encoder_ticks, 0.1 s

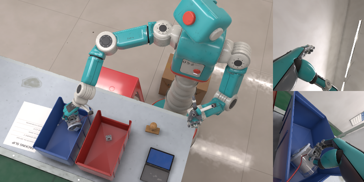R joints 82 68 -99 70 -128 40 -107, 419 -409 96, 13 2 -99, 72 -69 9, 19, tips 11 17 82, 16 46 83, 3 45 83, -6 28 37, -14 28 33. L joints 21 10 -31 114 39 32 101, 330 41 365, -11 -41 91, -92 -30 -24, 63, tips 10 22 73, 14 -83 73, 3 -84 74, -8 -84 71, -19 -80 58. Torso joints 328. Camera 759 -38 1228, -44 -13 -89, -33 94 3
2985,2821,922,2845,591,2506,826,19,11,17,82,16,46,83,3,45,83,-6,28,37,-14,28,33,2292,2163,1701,3346,2487,2416,3193,63,10,22,73,14,-83,73,3,-84,74,-8,-84,71,-19,-80,58,328

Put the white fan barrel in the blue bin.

2950,2790,918,2793,586,2465,839,4,12,40,74,14,34,79,3,34,78,-6,28,36,-14,28,33,2291,2164,1701,3346,2487,2416,3193,63,10,22,73,14,-83,73,2,-83,75,-8,-84,71,-19,-80,58,328
